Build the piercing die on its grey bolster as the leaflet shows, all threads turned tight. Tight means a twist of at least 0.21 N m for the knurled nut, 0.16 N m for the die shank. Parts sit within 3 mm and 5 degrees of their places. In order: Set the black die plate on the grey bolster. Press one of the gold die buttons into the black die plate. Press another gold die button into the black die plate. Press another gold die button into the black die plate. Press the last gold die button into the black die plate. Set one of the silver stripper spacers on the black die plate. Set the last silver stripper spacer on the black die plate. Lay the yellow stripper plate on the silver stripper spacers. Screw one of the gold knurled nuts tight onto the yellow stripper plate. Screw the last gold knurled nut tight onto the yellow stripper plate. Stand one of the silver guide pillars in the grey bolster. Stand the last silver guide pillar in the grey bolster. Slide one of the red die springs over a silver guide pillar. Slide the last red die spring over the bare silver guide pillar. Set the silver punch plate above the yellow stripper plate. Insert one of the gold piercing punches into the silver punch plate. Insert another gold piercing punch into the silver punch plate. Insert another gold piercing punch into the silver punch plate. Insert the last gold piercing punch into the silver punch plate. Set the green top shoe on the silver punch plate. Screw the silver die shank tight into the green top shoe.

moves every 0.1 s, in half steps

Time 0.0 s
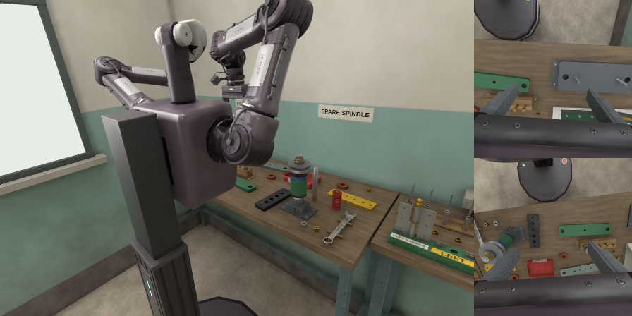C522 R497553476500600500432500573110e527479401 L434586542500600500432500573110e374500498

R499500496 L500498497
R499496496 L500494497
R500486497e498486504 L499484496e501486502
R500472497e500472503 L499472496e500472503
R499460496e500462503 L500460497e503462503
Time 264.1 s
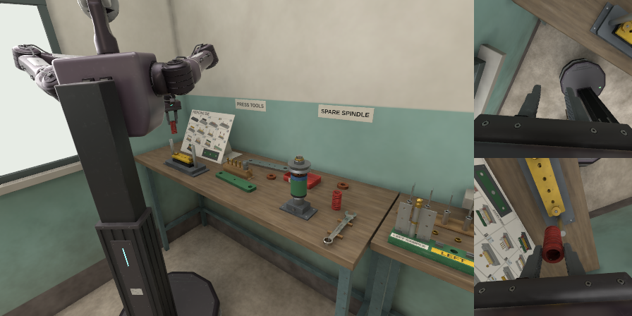C522 R398578595492599513413500451033e466493545 L332564578500600500593500464038e280481527

R442514511502496499500
R475534505
R497528500501500502500
hold
hold
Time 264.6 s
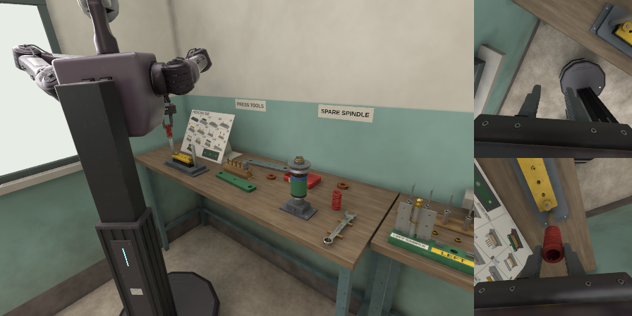C522 R392583597492599513413500450033e458497548 L332564578500600500593499464038e280481527

hold
hold
hold
R505498496
hold
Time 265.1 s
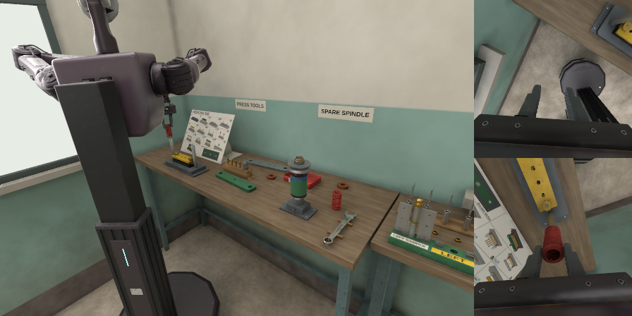C522 R392583597492599513413500450033e458497548 L331565578501600500593499465038e280481527

hold
hold
hold
hold
R502502499
R504506499
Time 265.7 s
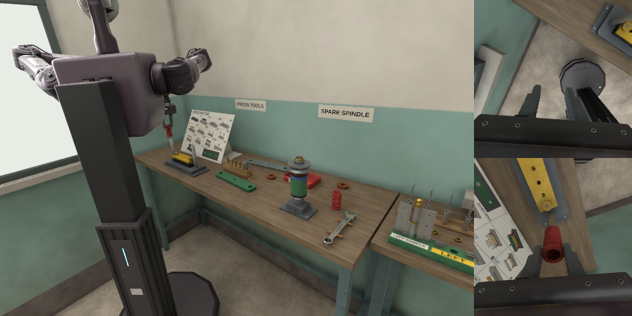C522 R392583597492599513413500450033e458497548 L332565578501600500593499464038e280481527

R503508497
R503508497
R503508497
R503508497
R502508496
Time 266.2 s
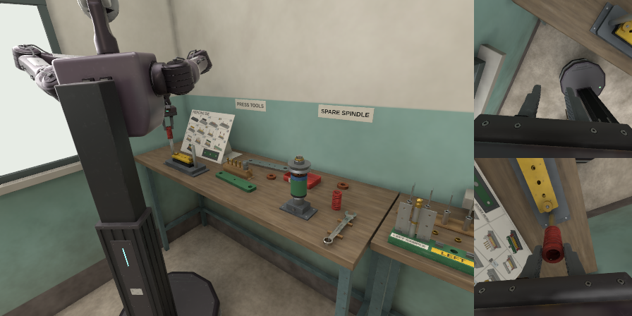C522 R393587597492599513414500450033e458499548 L332564578501600500593499464038e280481527

R502512496
R502530496
R503552497e484524506
R502564499500500500500
R502566499
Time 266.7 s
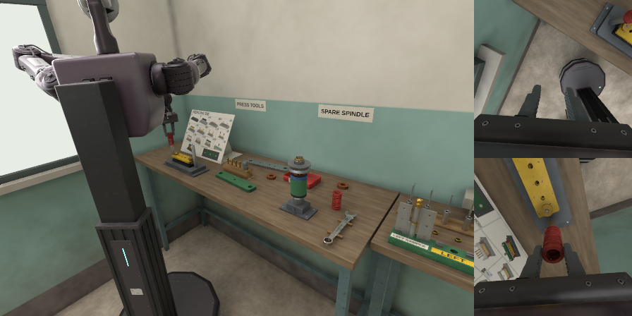C522 R393598597493599513414500450033e456504549 L332565578501600500593499464038e280481527

R502566496
R503566495
R502564496
R502558496
R502540496
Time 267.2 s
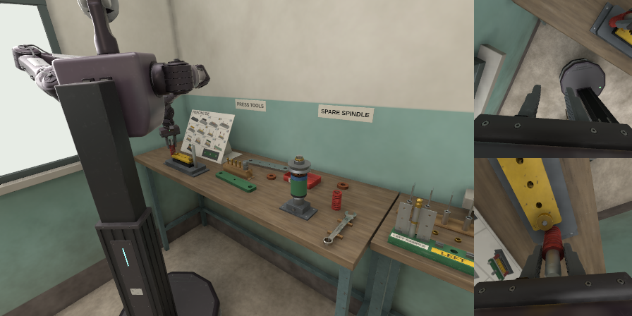C522 R393615597493599513413500450033e453515549 L332564578500600500593499464038e280481527

R503522497
R503508497
hold
hold
hold
R500500497500500500511
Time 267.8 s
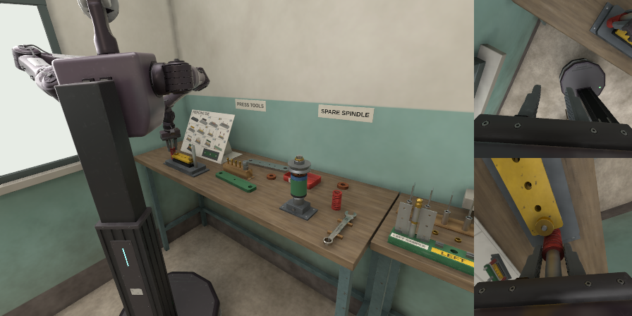C522 R393619597493599513413500450033e453517549 L332564578501600500593499465038e280481527

hold
hold
hold
hold
hold
R503492497
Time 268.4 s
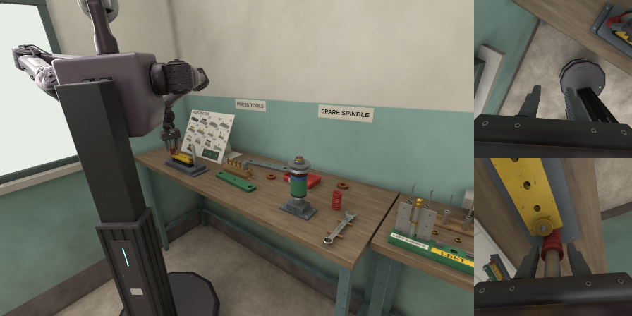C522 R392620597493599513414500450044e452517549 L332565578501600500593499465038e280481527

R503468497e501480502
R503440497e504462505
R503414497e510450500
R506402498e516450497
R529412494e531450493
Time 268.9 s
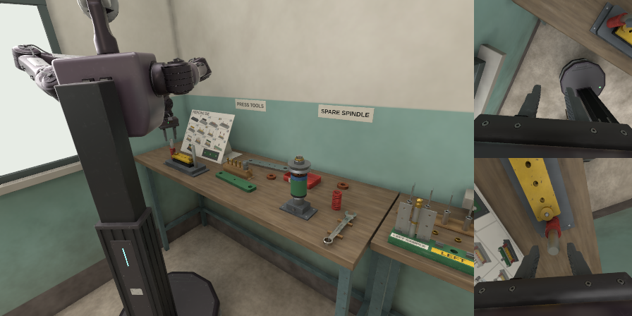C522 R393600597492599514414500450044e456507549 L332564578501600500593499464038e280481527

R555432488497500500500
R584460485497498500500
R600484483497498500507
R607494482
R605496483497498497500e570492468
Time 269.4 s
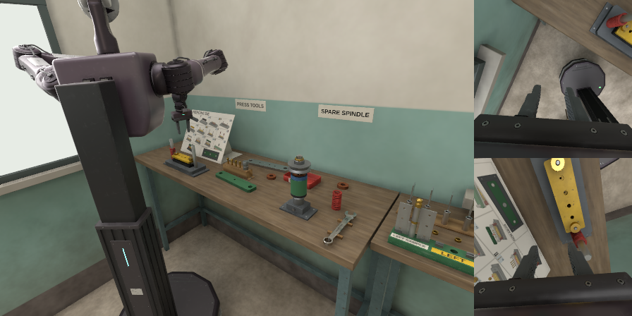C522 R418592594493599512414500449051e476500543 L332564578500600500593499464038e280481527

R604494482e565490465
R603492483e564492461
R604494482496500498500e559494459
R604494482496498498500e554496458
R605496483e550496457
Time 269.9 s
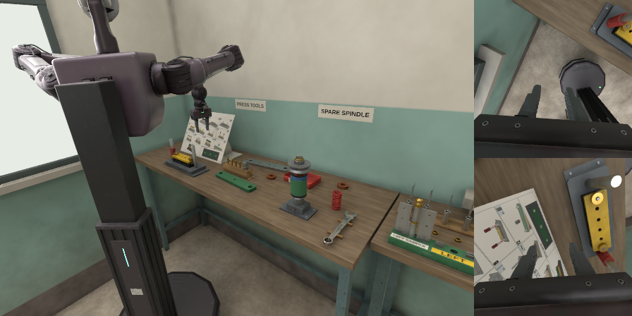C522 R446591590494599509415500448051e495497531 L332564578501600500593499464038e280481527

R605496483499498498500e546496455
R604494482e538500458
R603494483497500497500e535498458
R603494483
R598494484499498498500
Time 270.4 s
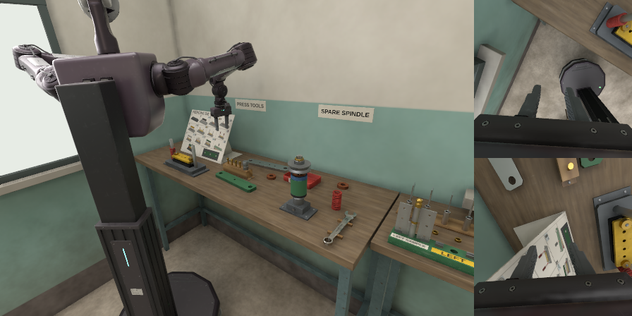C522 R475590586496600508415500447051e507497518 L332564578500600500593499464038e280481527

R579496486
R558496491499500498500
R531496493
hold
hold
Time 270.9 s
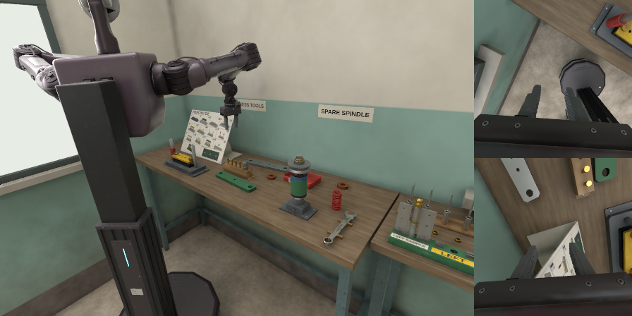C522 R486589585496600507416500446051e511498512 L332564578500600500593500464038e280481527

hold
R499498498
hold
B498500496
B494499483
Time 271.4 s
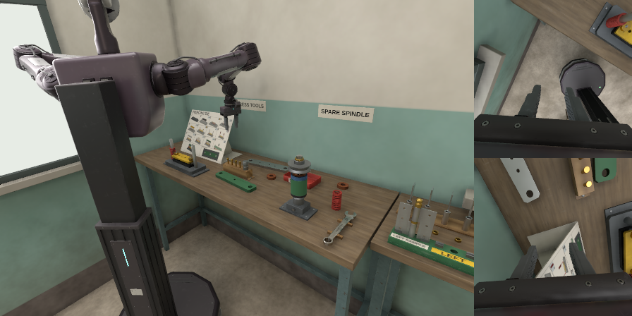C522 R487589584496600507415500447051e511498511 L333565578500600500593499464038e280481527

B488499467
B482498452
B477498441
B475498435
B475498436
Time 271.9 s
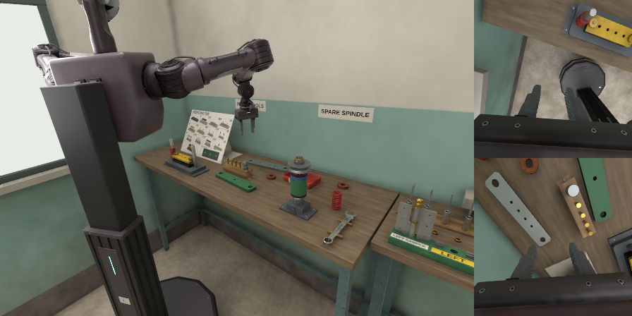C522 R509589549498600508406500466051e518498477 L358564575500600500584500445038e293481536

B478498442
B482499453
B488500466
B494500483
hold
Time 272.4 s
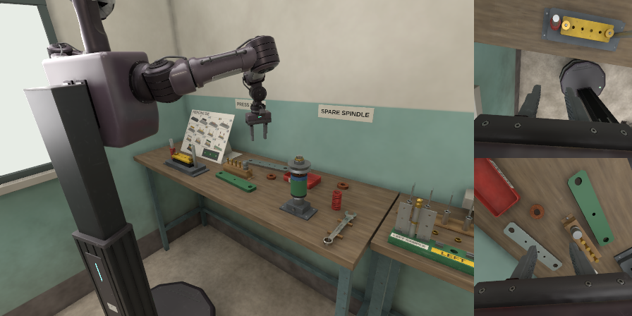C522 R519589525499600508402500479051e518498449 L373564571500600500576500435038e306481542

hold
hold
hold
R499496493500500500500
hold
